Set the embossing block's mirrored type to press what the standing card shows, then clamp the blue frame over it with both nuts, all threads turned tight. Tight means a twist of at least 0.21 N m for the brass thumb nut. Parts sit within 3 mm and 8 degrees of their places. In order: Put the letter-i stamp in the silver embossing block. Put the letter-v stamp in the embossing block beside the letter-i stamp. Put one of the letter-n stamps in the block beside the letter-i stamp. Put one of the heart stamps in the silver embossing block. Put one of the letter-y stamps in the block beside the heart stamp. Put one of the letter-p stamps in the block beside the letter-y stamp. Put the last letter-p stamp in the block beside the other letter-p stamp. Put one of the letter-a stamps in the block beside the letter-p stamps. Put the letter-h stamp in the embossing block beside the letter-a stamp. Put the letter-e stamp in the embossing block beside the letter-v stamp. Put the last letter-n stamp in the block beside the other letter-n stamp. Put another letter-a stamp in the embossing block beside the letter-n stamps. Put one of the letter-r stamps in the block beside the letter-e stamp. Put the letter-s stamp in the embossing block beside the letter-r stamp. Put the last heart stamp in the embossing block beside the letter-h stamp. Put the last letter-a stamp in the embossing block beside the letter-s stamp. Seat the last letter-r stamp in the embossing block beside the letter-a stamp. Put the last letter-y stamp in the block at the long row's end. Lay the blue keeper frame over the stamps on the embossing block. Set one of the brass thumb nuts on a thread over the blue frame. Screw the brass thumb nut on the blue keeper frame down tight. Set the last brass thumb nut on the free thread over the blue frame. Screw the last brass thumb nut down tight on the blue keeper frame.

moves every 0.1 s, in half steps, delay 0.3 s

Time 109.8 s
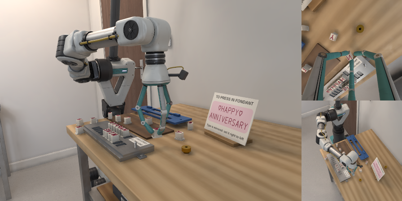C511 R501551406499600503434502425023t500481699i513508698m483509699e425486453

R402516492523474498500
R431528497516480498500i501500500m504496499
R460534501t500502500i502501500m502496499
R482532504504494501500i503502501m502497500
R495522504t500501500m501497500
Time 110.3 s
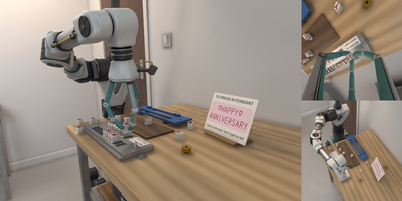C511 R478549404499598521453518414021t500482699i511507698m484510699e412490450

Ri502501501m501498500
hold
Rt500501500i502501500m502499499
hold
Rm501499499
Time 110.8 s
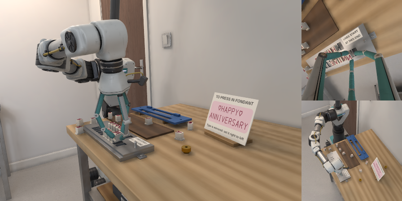C511 R474555404498597524456521413024t500481699i515509699m483510700e410492449

hold
Ri499500500m501498499
Rt500502499i498499499m503497499
R499500503500502500500t500503499i497498499m504496499
R499504503502506499500
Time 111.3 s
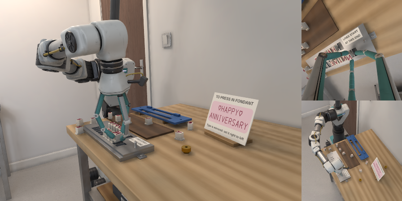C511 R474555404498597524456521413026t500481700i516510699m483510699e411492449

R499506503t500505498i496498499m505495498
R499506503t500504499i498499500
R500504500i500500501m503496499
R499502496t500502500
R497502497494500500500i502501500m501497499
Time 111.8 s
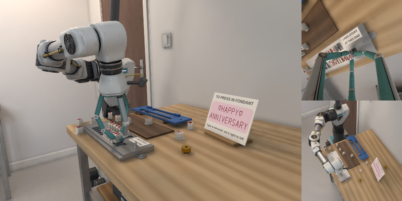C511 R474556404499597525454522414021t500482699i512507698m484510699e410493449

R495500504483500500500t500501500i502501500e469484502
R496498512472500499500m501498500
R497500522463500498500i502501500
R500502523465500497500
hold
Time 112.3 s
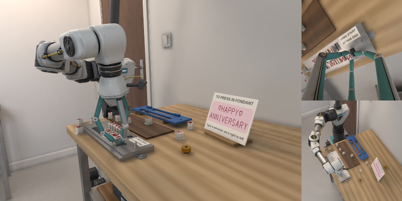C511 R473557403499598520454517413024t500480700i514508699m484509699e405491449

hold
Rt500503499i499499500
hold
hold
Rt500501500m501499500
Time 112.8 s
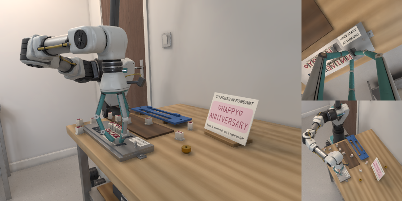C511 R473558405500600502454502411025t500480700i516509699m484509700e396488451

Rt500499500i501501500m500499500
Rt500499500i502501500m499500500
Rt500498500i503502500m498501500
Rt500498500i503502500m498501500
Rt500497500i503502500m497502500
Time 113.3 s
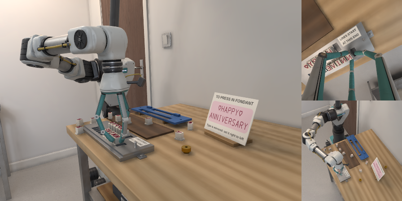C511 R473558405500600502454502411025t500480700i515509699m483510700e396488451

hold
Ri501501501
R499488504t500498500i503501501m498501500
R498470507
R492452520i502501500
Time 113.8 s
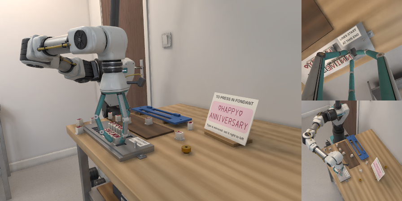C511 R473558405500600502454502411034t500476700i519511699m480512700e396488451

R480442541
R465448570
R450464598498498501500
R441480616
R436492626e401506526
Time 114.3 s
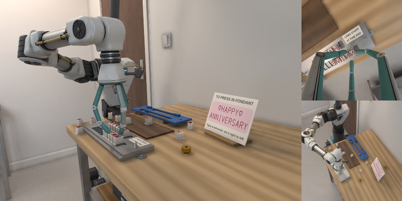C511 R470549411500600502454502411038t500474700i522513699m478513700e391484452

R433496629500498500500e408506528
R432498632e408512532
R432496632503496501500e415514534
R432498632503496501500e423518535
R435500629e425522535
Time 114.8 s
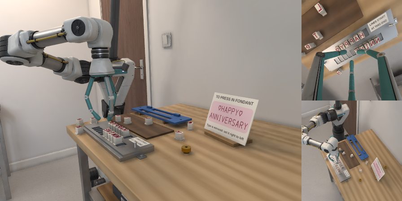C511 R457547434501600500455500410038t500474700i522513699m478513700e373484457

R436500626501498502500e430522535
R442502618501498502500
R447506603
R460518580503498501500
R476528551
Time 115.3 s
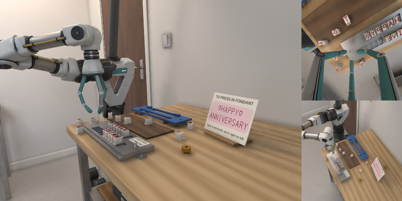C511 R442547463501600499457500410038t500474700i522513699m478513700e355487465

R488528527
R496520512
R500510506
R501502504
hold
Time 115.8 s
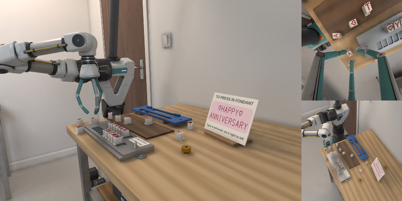C511 R435552476500600500458500409038t500474700i522513699m478513700e348492469

hold
R501508502
R501520502
R501530502
R501530502
R501526502
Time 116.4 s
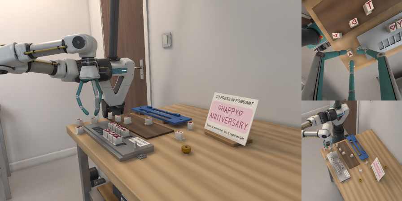C511 R435554477500600500458500409038t500474700i522513699m478513700e347493469

R501520502
hold
R501502504
hold
hold
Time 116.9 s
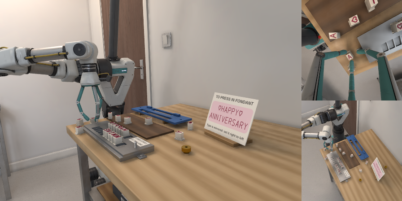C511 R435561476500600500458500409038t500474700i522513699m478513700e347495469

hold
Rt500505500i496498500m505497500
hold
Rt500505500i496498500
Rt500504499i495497499m505497498
R501490502t500509497i489493496m512493496
R503474501t500512496i487492495m515491494e497490503
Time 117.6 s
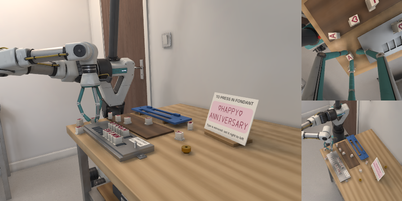C511 R435561476500600500458500409029t500479700i519511699m482510700e347495469

R505452496t500509497i493496497m510492496
R511432488t500506499i500501501m504490498
R521428463503500501500t500504500i503503502m501491499
R539436431507500502500t500503500i505503502m500492499e538470480
R555452402509500501500t500502499m500495499
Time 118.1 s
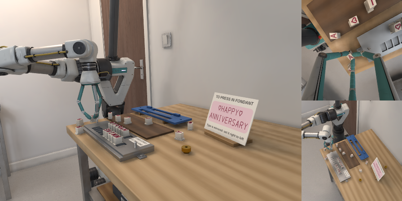C511 R435556476500600500458500409016t500483698i508504696m488511698e348492469

R565474384511502500500t500502499i504502501m501497499
R568488374511502500500i503502501m501498500
R569498372511502500500i502501501e585484458
R571500369509500501500t500504500i499499500m504496499
R571498369509500501500t500504499i498499499m505495498
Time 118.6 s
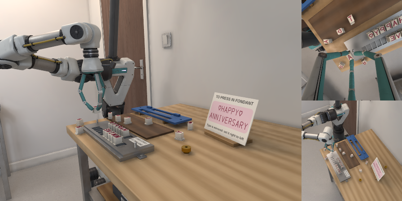C511 R444545460500600506458505409022t500481699i513508698m484509699e357487464

R571498371509502501500t500503499
R571498371508502499500t500502499i501500500m503496499e623502465
R570502374508502499500i502501501m502497499e634502472
R567504377508502499500t500501500
R563512389506500500500i502501501m501498500e656516485
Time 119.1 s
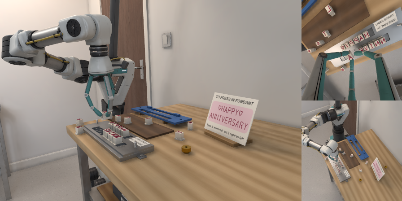C511 R460545431498599516457514411022t500481699i513508698m484510700e379484455

R552526407504500501500e650528492
R538538434503500501500
R521544463i501501500
R508540487t500501500
R501526497
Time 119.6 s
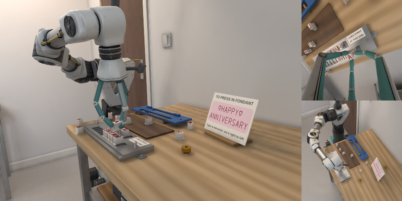C511 R475548403498597525456521413025t500481700i516509699m483510700e417488451

R499512503
hold
Rm501499499
hold
hold
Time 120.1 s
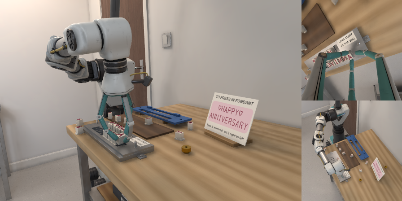C511 R477555400498597525456521413026t500480700i517510699m484510700e419491450

hold
hold
R500498506m502498500
hold
hold
Rm501498499
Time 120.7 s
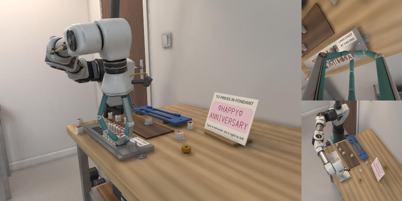C511 R477555399498597524456521413026t500480700i517510699m483510700e419491450

hold
hold
R496500506497502499500
R492502507497504497500m501499500
R494504506
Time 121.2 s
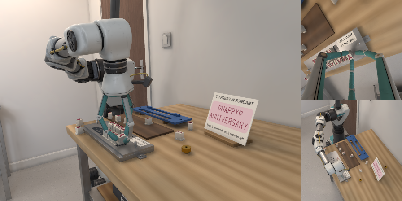C511 R477555400498597524456521413026t500480700i517510699m483510700e419491450

R498506505
R500506500
R497502497498500501500
R496500499487500500500
R496500508477500500500
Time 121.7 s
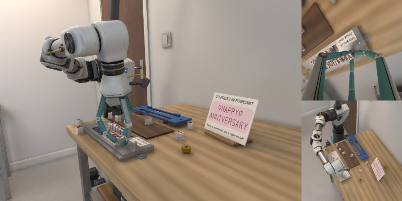C511 R476557400500597523455521413026t500481700i517510699m483510700e415491450

R496500518466500499500
R498502524461500497500
R499502522471500497500m501499499
hold
hold
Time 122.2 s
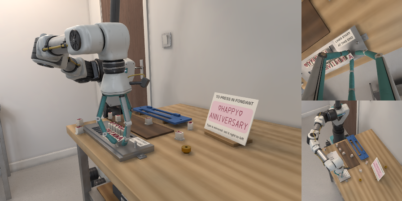C511 R476558400500600505455505411026t500480700i517510699m484509700e403486450

hold
Rt500503499i498499500m502498500
Rm502497500
R499494503i498499499
R501488502i500500499
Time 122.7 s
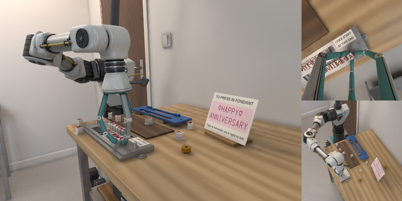C511 R476558401501600499455500411025t500480700i517510699m485510699e400485451

R501484502i501500500m501498499
R501482502m501498499
R501484502t500502500i501501501
hold
hold
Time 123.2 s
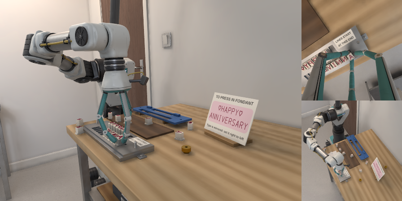C511 R476556401501600499455500411024t500481699i516509699m484510700e400484451

hold
R501496504
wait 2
Rm501498500
Ri501500500
R503496501
Rt500501499
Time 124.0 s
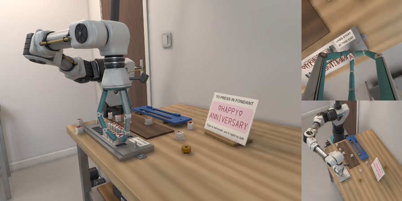C511 R476555401501600499455500411025t500481700i516510699m484510700e400484451

hold
hold
Ri499500500m503498499
Rt500503500i497498499m505496498
R499498503497502499500i496498499m506496498
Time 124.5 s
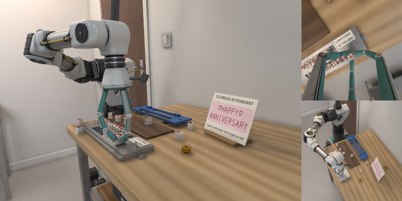C511 R476555400501600499455500411026t500481699i517510699m483510700e400484451

R498498505491506486500t500504499m504496498
R494498508487510475500t500503499i499500500m502497499e430504506
R493498509488508477500i501501500m501497499e434506506
R496502508t500502499i502501500
R502508506t500501500m501497500
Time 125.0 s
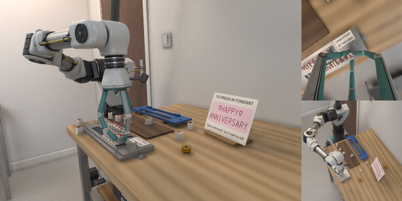C511 R476555400503600497454499411022t500481700i513508699m486510699e398484451

R503508503i502501501m501497500
R501502497t500502499i501500500m502497499
R498500494t500502499
R497502499489500500500m502498499
R496504508478500499500t500503500i498499500m503496499
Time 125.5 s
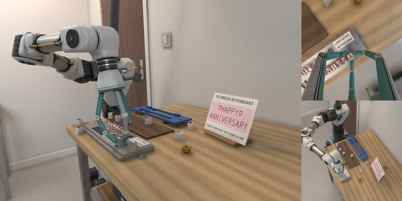C511 R476556401513599492450499413025t500480700i515509699m484510700e389485452

R496504518466500499500t500507499i494497499m507494498
R498506524461500499500t500506498i496498499m505496498
R500506519471500497500m503497499
Rt500505499i501501500
R499498504496500499500t500503500i502501501m502496499
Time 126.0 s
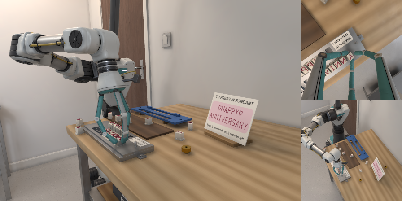C511 R476558401514597478450487414021t500480700i512507698m486509699e383483454

Rt500502500i503502501
Rm501497499
Rt500501499
Rt500501500i499500500m501499500
Rt500500501i499499500m500501500
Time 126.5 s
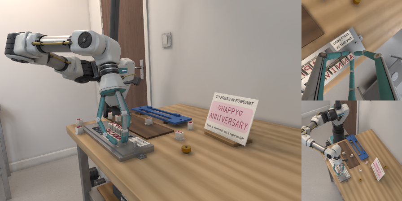C511 R476558401515594468450480416022t500481700i514508699m485510699e381482455

Rt500499500i500500499m499501500
Rt500498500i502501500m498501500
Rt500498499i503501500m498501500
Rt500497500i503502501m497502500
Ri504502501m497501500
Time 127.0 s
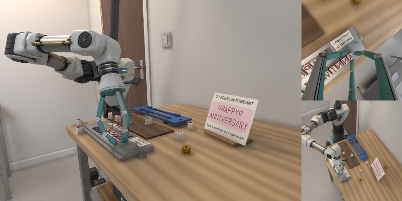C511 R476558401515594469450480416025t500479700i514508698m484511700e381482455

Rt500499500i504502501
hold
R501494504t500498500i503502500m498501500
R500476506i503502500
R496456512501498502500
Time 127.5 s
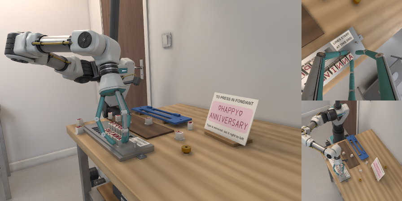C511 R476558401515594469450480416033t500476700i519511699m480512700e381482455

R480440533504494505500
R460440556507490508500
R439454585511484513500e450488522
R423474607514480516500e441494525
R415488619517478519500e433500528
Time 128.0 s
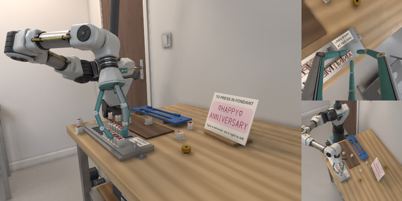C511 R473551405514594470452480414039t500474700i522513699m478513700e378480457

R412494624517476519500e430508529
R410496625519474519500
R411498627519474519500
R411500627521476518500
R410498625521476518500e438528530
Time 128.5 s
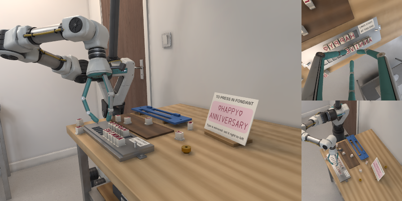C511 R455547429506598482469484406039t500474700i522513699m478513700e362480463

R412498624522476515500e439532532
R413500622522476515500e441536531
R422506610522478514500e447538529
R433514593519482510500e454540527
R456526566513488508500e464534519
